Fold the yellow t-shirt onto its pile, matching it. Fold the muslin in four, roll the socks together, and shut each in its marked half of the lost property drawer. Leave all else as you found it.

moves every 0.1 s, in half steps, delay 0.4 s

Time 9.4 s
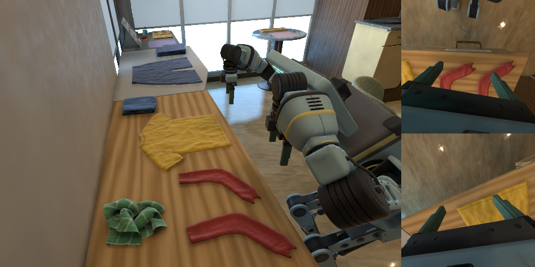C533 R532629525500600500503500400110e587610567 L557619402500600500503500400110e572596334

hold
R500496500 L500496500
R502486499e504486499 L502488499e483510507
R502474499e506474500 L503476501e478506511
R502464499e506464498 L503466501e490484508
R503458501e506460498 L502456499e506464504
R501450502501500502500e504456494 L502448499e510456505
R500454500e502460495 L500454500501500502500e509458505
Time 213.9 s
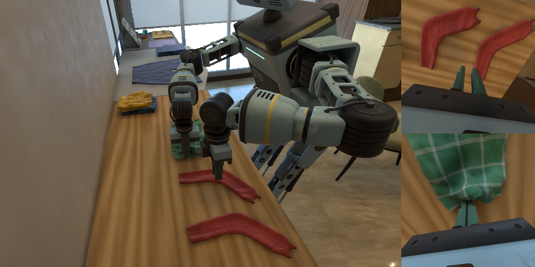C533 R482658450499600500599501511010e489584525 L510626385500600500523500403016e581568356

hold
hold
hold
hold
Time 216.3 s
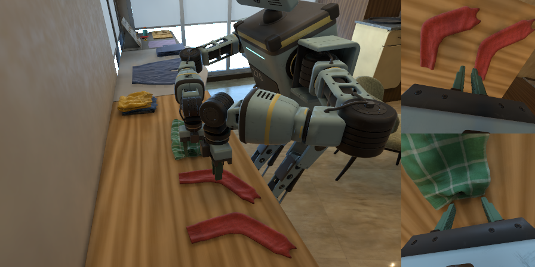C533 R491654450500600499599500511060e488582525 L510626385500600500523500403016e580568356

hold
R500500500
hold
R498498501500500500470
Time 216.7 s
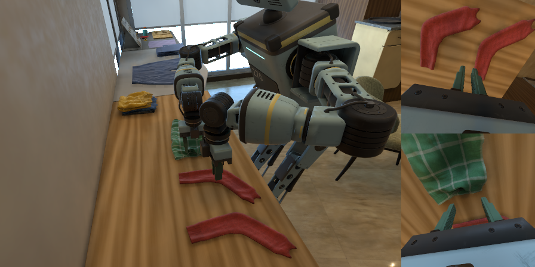C533 R491650449501600499599499511060e488580526 L510626385500600500523500403016e580568356

R490494502
R479490502501498502500
R465486505
R455486507502496499500e497486503
R447492508502494499500e498488501
R447498508501494502500
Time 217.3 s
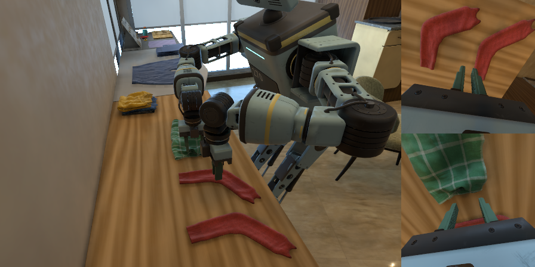C533 R490649450501600499599500511035e488579526 L510626385500600500523500403016e580568356

R450504509500494500500
R452508508500494500500
R460508507500494500500
R472508505
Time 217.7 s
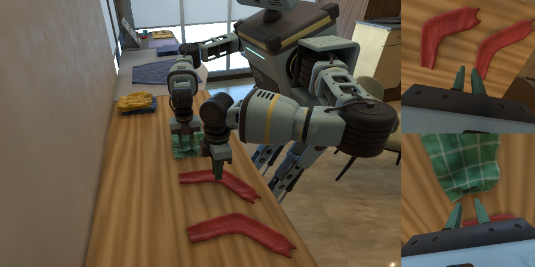C533 R480647451500600501599500515030e487577526 L510626385500600500523500403016e580568356

R486506501
hold
hold
hold
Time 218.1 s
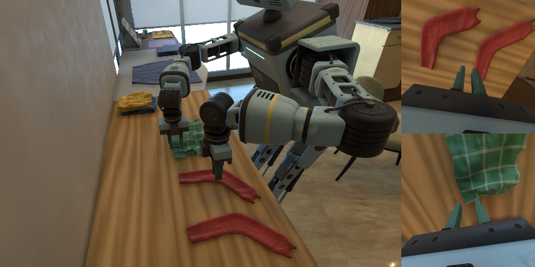C533 R470648453500600501598499519030e487579526 L510626385500600500523500403016e580568356

hold
R500506500498498501500
R502514499
R503524501500498500500
R503530501500496500500
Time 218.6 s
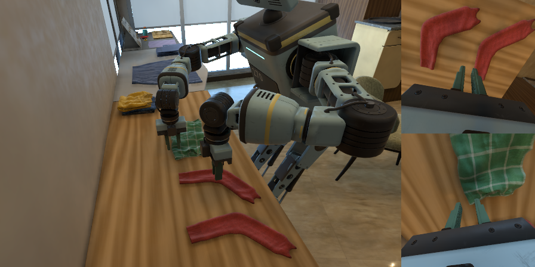C533 R469648453500600501598500519030e487579526 L510626385500600500523500403016e580568356

R504532500
R504530499500498500500
R502524499500498500500
R503518501500498500500
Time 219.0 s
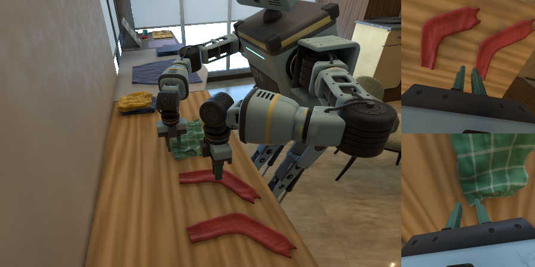C533 R469652453500600500598500521030e488582526 L510626385500600500523500403016e580568356

R500510500
hold
R500500500
hold
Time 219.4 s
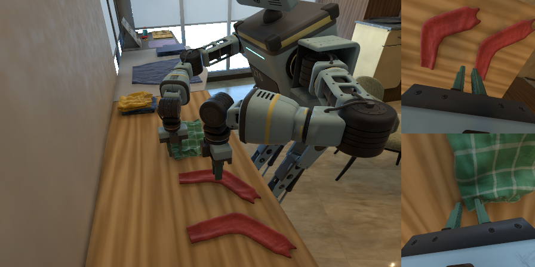C533 R470658453500600500597500522030e489585525 L510626385500600500523500403016e580568356

hold
R500502500
R500504500
R500506500
R500506500
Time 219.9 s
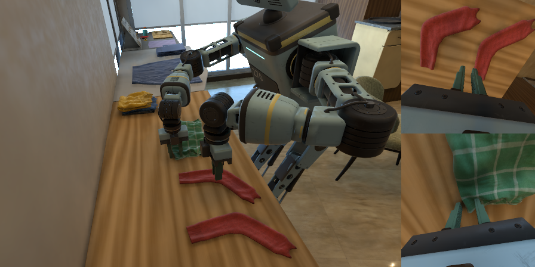C533 R470659453500600500597500523030e489585525 L510626385500600500523500403016e580568356

R500506500
R500508500
hold
R500506500
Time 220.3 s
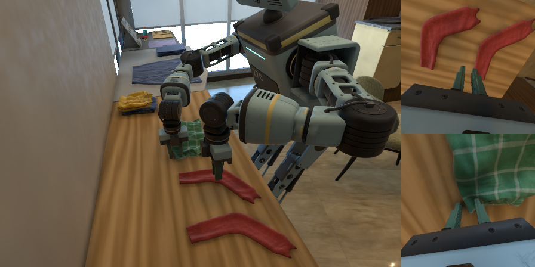C533 R470660453500600500597500523030e489586525 L510626385500600500523500403016e580568356

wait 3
R500506500501500502470
hold
R500504500
hold
hold
R501506502
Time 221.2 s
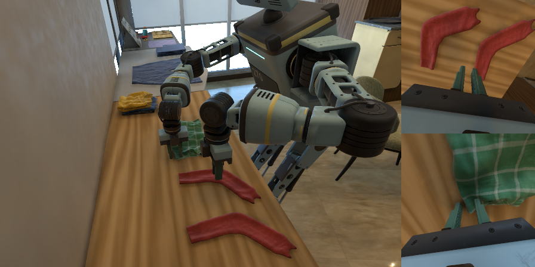C533 R470660453500600500597500523030e489586525 L510626385500600500523500403016e580568356

hold
hold
hold
hold
hold
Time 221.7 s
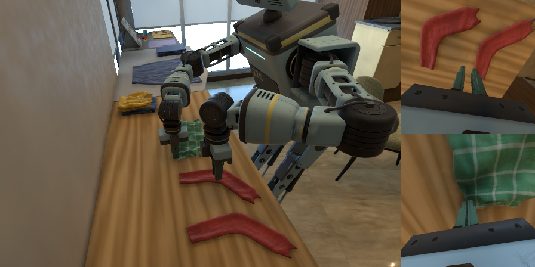C533 R470660452499600500597501523002e489586525 L510626385500600500523500403016e580568356

hold
hold
hold
R501504502
hold
R501506502
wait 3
R503504501 L492502514505500502529
R503504501501500497500 L485506527512502502500
R501500502500500496500 L478510543517502504500
R501498502500500496500 L471512557522502506500
R501494502500500496500 L470514561526502507500
R503490501502500495500 L470514561526504507500
